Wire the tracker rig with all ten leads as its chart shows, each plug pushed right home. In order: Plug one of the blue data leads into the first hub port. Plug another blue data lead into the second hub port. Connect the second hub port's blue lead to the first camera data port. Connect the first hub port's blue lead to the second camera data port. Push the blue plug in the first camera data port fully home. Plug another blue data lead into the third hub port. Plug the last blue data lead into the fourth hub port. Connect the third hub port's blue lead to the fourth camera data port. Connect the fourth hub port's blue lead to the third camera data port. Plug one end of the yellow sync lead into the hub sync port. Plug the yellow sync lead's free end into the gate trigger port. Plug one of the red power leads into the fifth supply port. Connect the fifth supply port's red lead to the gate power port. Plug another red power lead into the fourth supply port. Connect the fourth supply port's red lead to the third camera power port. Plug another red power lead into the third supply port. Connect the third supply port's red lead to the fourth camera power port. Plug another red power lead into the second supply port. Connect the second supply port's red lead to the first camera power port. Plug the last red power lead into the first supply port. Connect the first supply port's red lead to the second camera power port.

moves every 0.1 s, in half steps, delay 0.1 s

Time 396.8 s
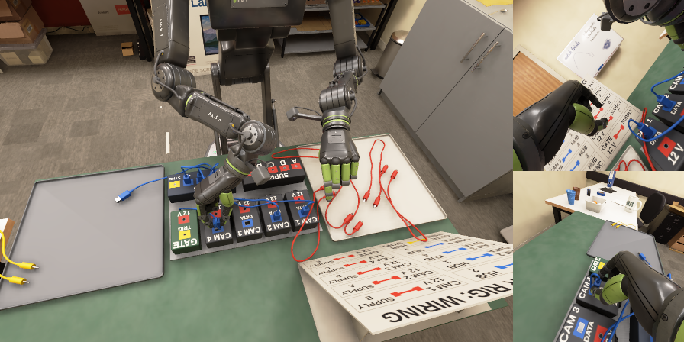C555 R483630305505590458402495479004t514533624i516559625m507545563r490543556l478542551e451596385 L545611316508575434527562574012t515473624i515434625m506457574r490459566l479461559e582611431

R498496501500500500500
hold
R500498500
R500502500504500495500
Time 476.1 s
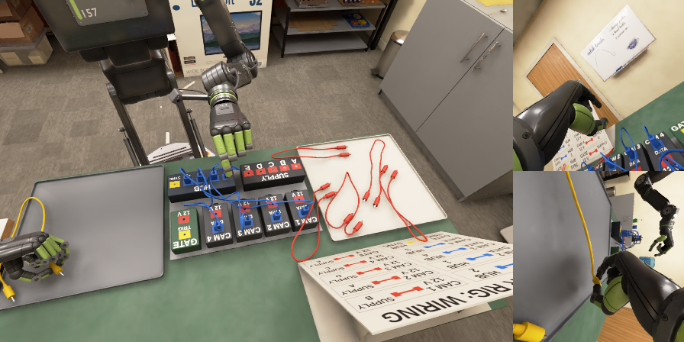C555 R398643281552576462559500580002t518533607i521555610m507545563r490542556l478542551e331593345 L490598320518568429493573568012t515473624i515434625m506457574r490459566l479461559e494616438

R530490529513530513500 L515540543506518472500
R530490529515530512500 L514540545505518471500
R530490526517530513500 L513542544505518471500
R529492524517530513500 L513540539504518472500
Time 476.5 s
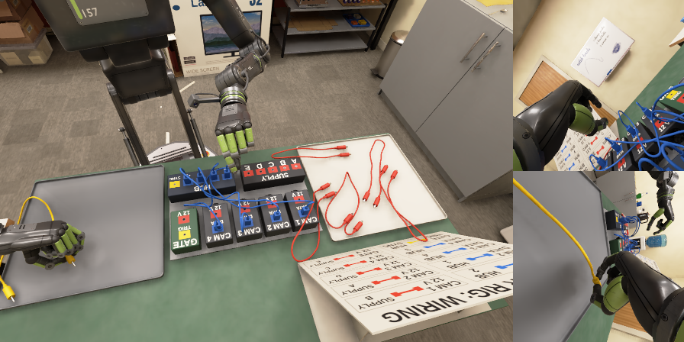C555 R405642288533586461578499563002t518533607i521555610m507545563r490542556l478542551e327593348 L493608330525566429520568571012t515473624i515434625m506457574r490459566l479461559e506609453

R528490523516530511500 L512530530503514479500
R530490522518530510500 L506520522502508487500
R530490519520530509500 L503508512500504493500
R530490514520530506500
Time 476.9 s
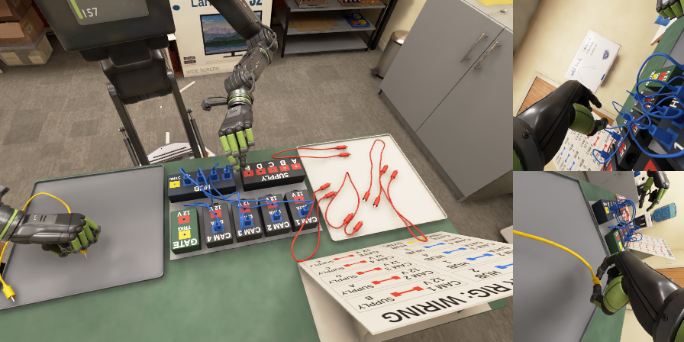C555 R410641292518592466589499546002t518533607i521555610m507545563r490542556l478542551e328593347 L495613335527564429532564570012t515473624i515434625m506457574r490459566l479461559e510606459

R529492513520530506500
R529492513520530506500
R529490513519530505500t502508495r500501500
R529492513521530503500 L499498503
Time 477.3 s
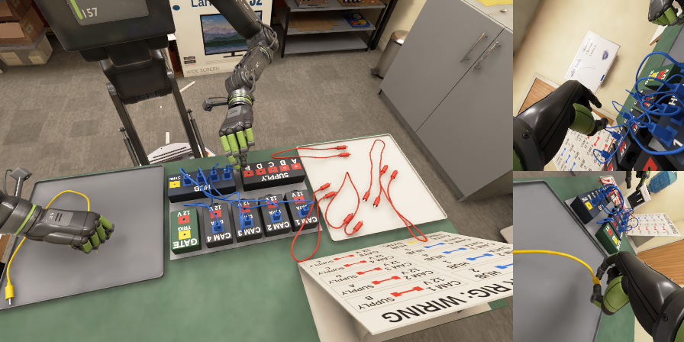C555 R416639295506598479598499522002t518533607i521555610m507545563r490542556l478542551e333594345 L495613335528564429533563570012t515473624i515434625m506457574r490459566l479461559e510605459

R529492513520530502500
R528492511520530502500
R528492511521530499500
R526492512521530499500
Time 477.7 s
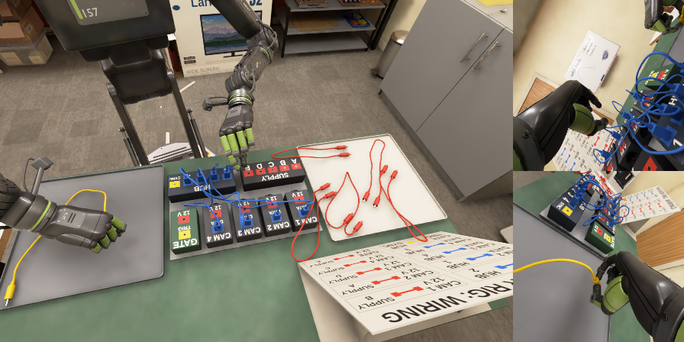C555 R422638298502600492600498502002t518533607i521555609m507545563r490543556l478542551e337595344 L495613335528564429533563570012t515473624i515434625m506457574r490459566l479461559e510605459

R526492515520530497500
R525492517518530496500
R525492522518532496500
R524494527518532496500
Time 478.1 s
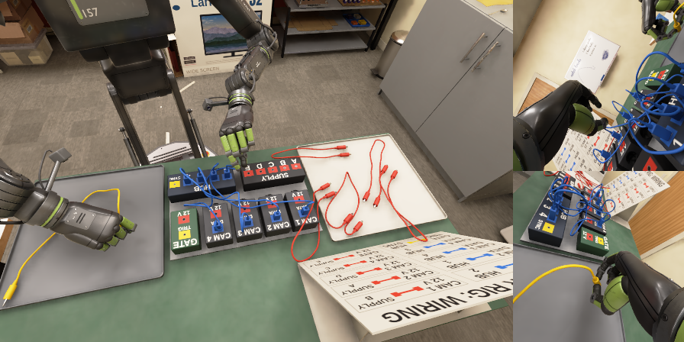C555 R428637301504600507598497478002t518533607i521555609m507545563r490543556l478542551e340597344 L495613335528564429533563570012t515473624i515434625m506457574r490459566l479461559e510605459

R523494530517532494500
R523492530516532492500
R522492531515532491500
R521494530515532491500
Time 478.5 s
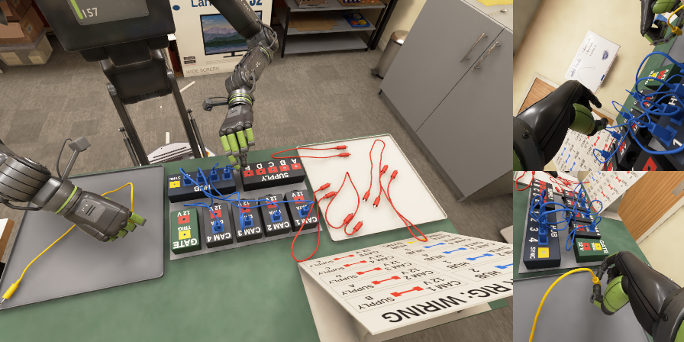C555 R434636308512598518589497455002t518533607i521555609m507545563r490543556l478542551e341601347 L495613335528564429533563570012t515473624i515434625m506457574r490459566l479461559e510605459

R523494530515532491500
R523494530514532489500
R522494531513532487500
R520494532512530488500
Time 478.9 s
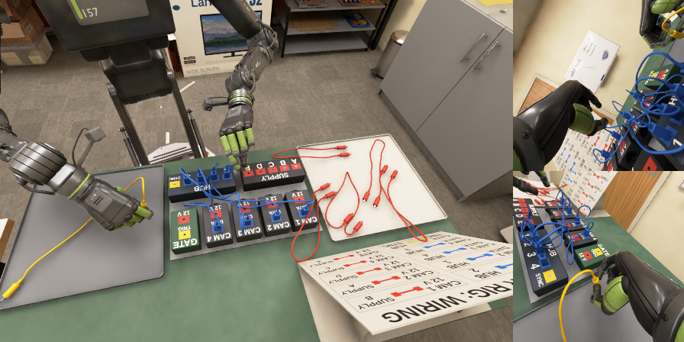C555 R439635315525594524575497434002t518533607i521555609m507545563r490543556l478542551e342606353 L495613335528564429533563570012t515473624i515434625m506457574r490459566l479461559e510605459

R520494532510530486500
R522494531510532486500
R523494533510532486500
R523494533509532485500
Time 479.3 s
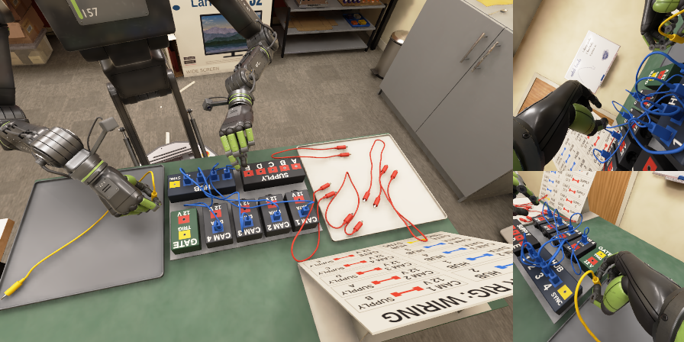C555 R444633321540588524557497418002t518533607i521555609m507545563r490543556l478542551e344612361 L495613335528564429533563570012t515473624i515434625m506457574r490459566l479461559e510605459

R521496534508532483500
R520496532507532484500
R517496532507532484500
R513496529506532482500t503509494i501486491e523524571
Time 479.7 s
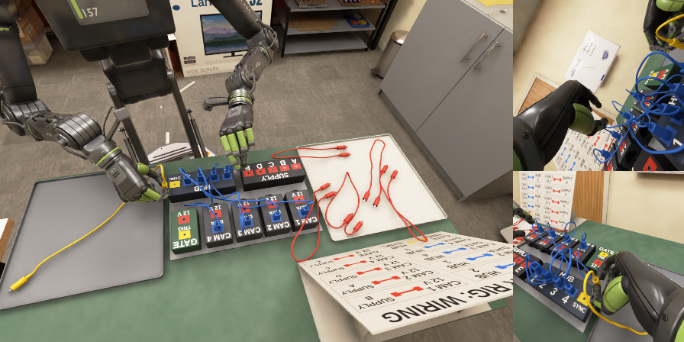C555 R450632328556581518534497406002t518533607i521555609m507545563r490543556l478542551e349619375 L495613335528564429533563570012t515473624i515434625m506457574r490459566l479461559e510605459

R507498526503532482500t503508495i500487492e508516559
R503500524501532483500t500511494e499510548
R502500522501530483500e501508547
R504500521502528485500e506506548
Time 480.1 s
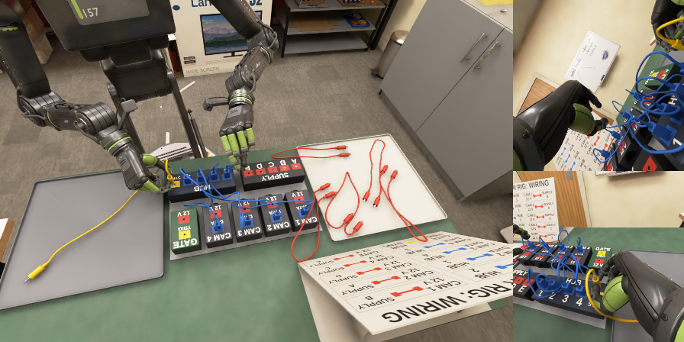C555 R452632333571571503507496400002t519533608i519555610m507545563r490543556l478542551e351624391 L495613335528564429533563570012t515473624i515434625m506457574r490459566l479461559e510605459

R501498516502524487500e507504538
R500498512499516491500e504502526
hold
hold
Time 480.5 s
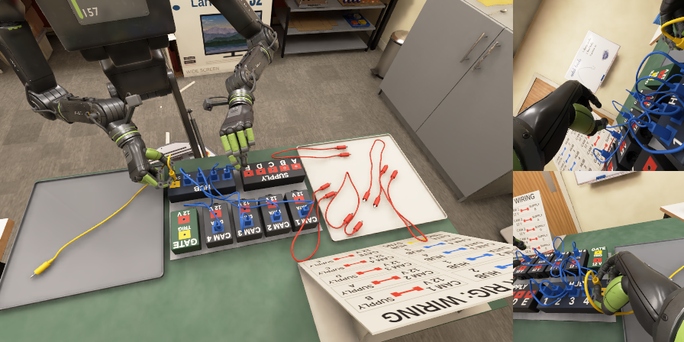C555 R453632335575566494495496400002t517533607i519555610m507545563r490543556l478542551e352624396 L495613335528564429533564570012t515473624i515434625m506457574r490459566l479461559e510605459

hold
hold
hold
R497498499
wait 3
R497502499503498498500e490498487
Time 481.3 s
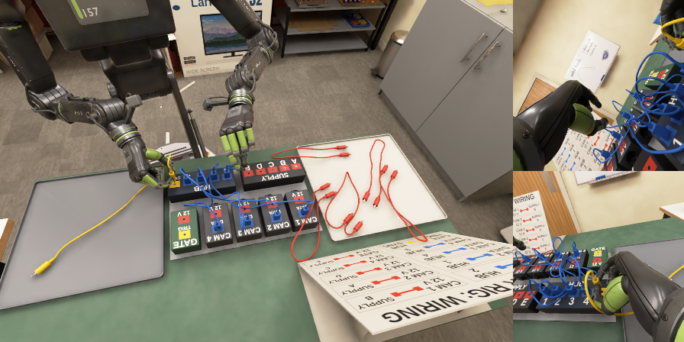C555 R452632335575566494495496400002t517533607i519555610m507545563r490543556l478542551e352624396 L495613335528564429533563570012t515473624i515434625m506457574r490459566l479461559e510605459

R494508499505496497500e481496477
R492512498505494497500
R493514500505492497500
R496512500
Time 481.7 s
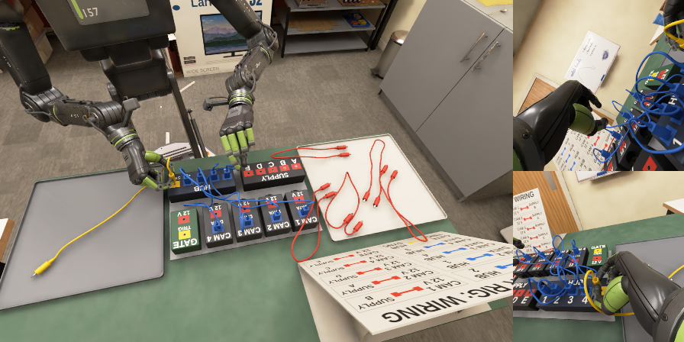C555 R452634335576565498498499400002t517533607i519555610m507545563r490543556l478542551e348624393 L495613335528564429533563570012t515473624i515434625m506457574r490459566l479461559e510605459

R496510500498498501500
R498508501
R498508501t501512493i502485490
Rt501514492i503483489
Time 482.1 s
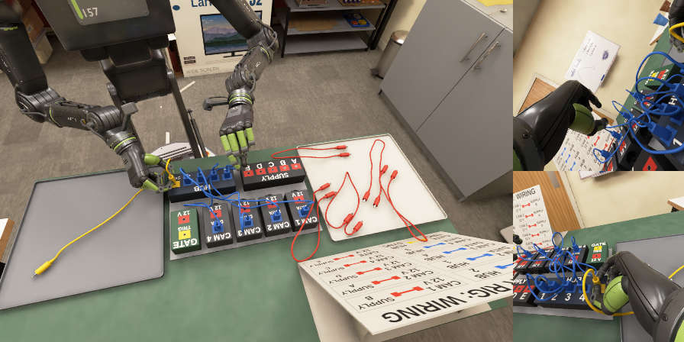C555 R451636335576565500500500400002t518533607i519555610m507545563r490543556l478542551e347623392 L495613335528564428533564570012t515473624i515434625m506457574r490459566l479461559e510605459

Rt501516490i503481487
Rt502518489i504480486
Rt502521487i505478484
Rt502522485i505477481
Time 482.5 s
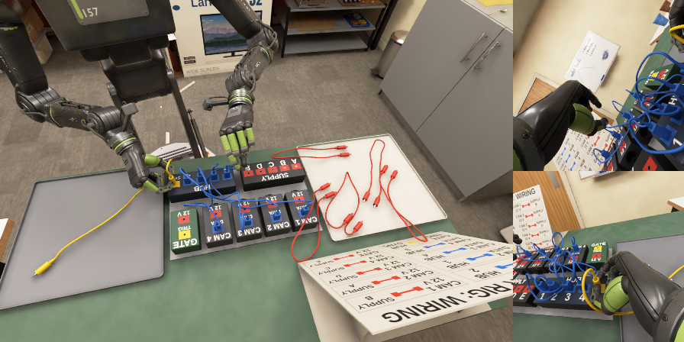C555 R451636335576565500500499400002t518533607i519555610m507545563r490543556l478542551e347623392 L495613335528564429533563570012t515473624i515434625m506457574r490459566l479461559e510605459

Rt503526481i507474477
R497506502498500501500t503527480i507473476
R497510502
R497514502498500501500
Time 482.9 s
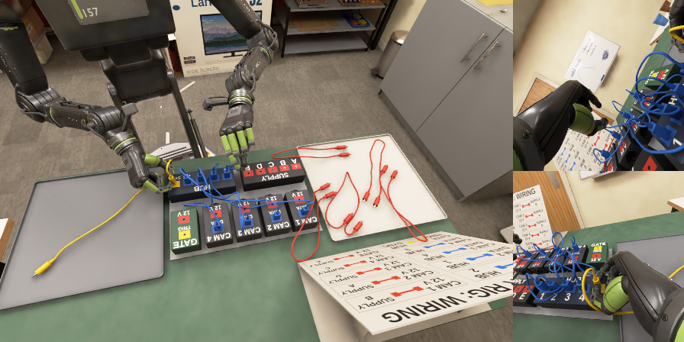C555 R451636335576565499500499400002t518533607i519556610m507545563r490543556l478542551e347623392 L495613335528564429533564570012t515473624i515434625m506457574r490459566l479461559e510605459

R497514502497500502500i507472476
R495516503496500505500
R497520502498500504500
R497524502497500502500
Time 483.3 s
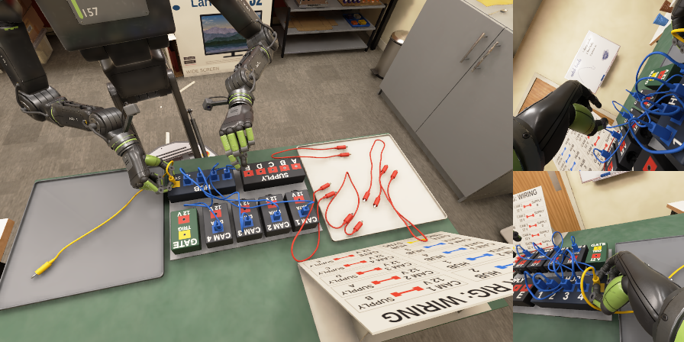C555 R451637335576565497500496400002t520533608i519556610m507545563r490543556l478542551e346623393 L495613335528564428533564570012t515473624i515434625m506457574r490459566l479461559e510605459

R495526503
R495528503498502504500
R495522503498502504500
R495524503
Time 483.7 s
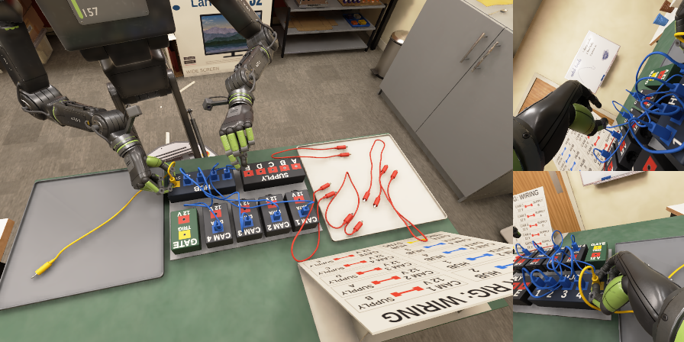C555 R451639335576565495500492400002t521534607i519556610m507545563r490543556l478542551e346624396 L495613336528564428533564570012t515473624i515434625m506457574r490459566l479461559e510605459

R494524501500500504500
hold
hold
R498508501501500502500
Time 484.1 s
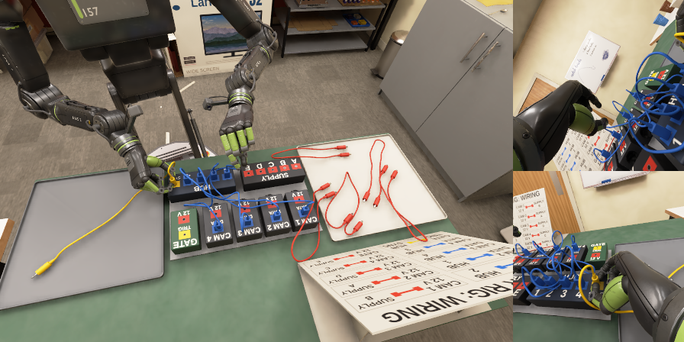C555 R451639335576565494500490400001t522534607i518556610m507545563r490543556l478542551e346624396 L495613336528564428533564570012t515473624i515434625m506457574r490459566l479461559e510605459

R500496500500500500500
R501492502
hold
Rt500524482i506474478
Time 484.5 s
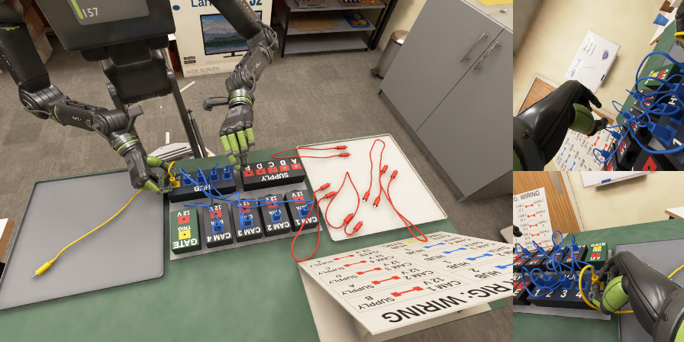C555 R451639335575566494500491400001t521534607i518556610m507545563r490543556l478542551e347624396 L495613335528564429533563570012t515473624i515434625m506457574r490459566l479461559e510605459

Rt501526480i507472475
Rt500521487i505477483
R498498501t500508496i502491495
R497502499t501499500i500501500
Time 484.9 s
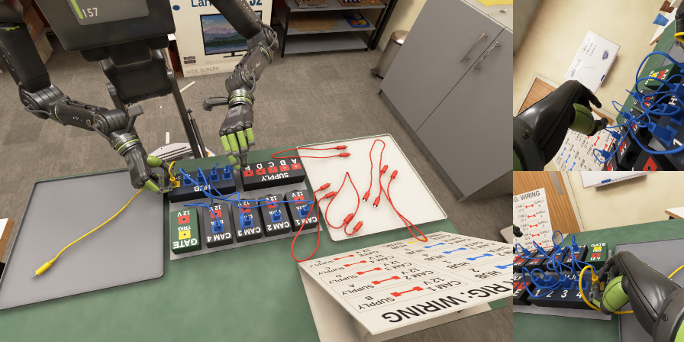C555 R451638335575565494500491400001t521534607i518556610m507545563r490543556l478542551e347624396 L495613335528564429533563570012t515473624i515434625m506457574r490459566l479461559e510605459

R493500500t500497500i499504500e491498494
R488496500t500495500i499506500
R478488499t498490501i498512498m500499505r500498503l500499504
R470480497t497496499i499508498m500500506r500497504l500499503
